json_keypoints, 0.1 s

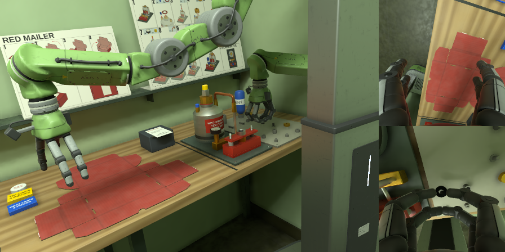R 290 6 70, 1 0 -100, 4 -100 0, 16, tips 19 -16 131, 18 15 131, -18 7 130, -18 -6 130. L 72 764 179, 0 0 -100, 92 40 0, 126, tips 18 74 147, 18 -74 147, -18 -74 147, -18 74 147. Base. Camera -633 701 458, 88 -35 -31, -41 -91 -12
{"right": {"points": [288.7, 6.2, 189.6, 289.5, 23.8, 69.6, 290.9, -11.9, 69.7], "thumb": [18.8, -16.4, 130.8], "index": [18.4, 15.3, 130.9], "middle": [-18.4, 6.7, 129.6], "ring": [-18.4, -5.5, 129.7]}, "left": {"points": [72.1, 763.8, 299.3, 139.2, 792.5, 179.3, 5.0, 734.6, 179.4], "thumb": [18.4, 74.0, 146.6], "index": [18.4, -74.1, 146.5], "middle": [-18.4, -74.1, 146.5], "ring": [-18.4, 74.1, 146.5]}, "base": [0.0, 0.0, 0.000]}

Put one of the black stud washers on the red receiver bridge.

{"right": {"points": [240.8, 34.6, 213.8, 236.5, 44.2, 93.8, 246.2, 25.7, 93.8], "thumb": [18.8, -12.4, 128.8], "index": [18.4, 8.1, 127.4], "middle": [-18.4, 3.6, 127.8], "ring": [-18.4, -1.3, 127.5]}, "left": {"points": [72.0, 763.4, 299.5, 139.1, 792.2, 179.5, 5.0, 734.3, 179.5]}, "base": [0.1, -0.1, 0.000]}
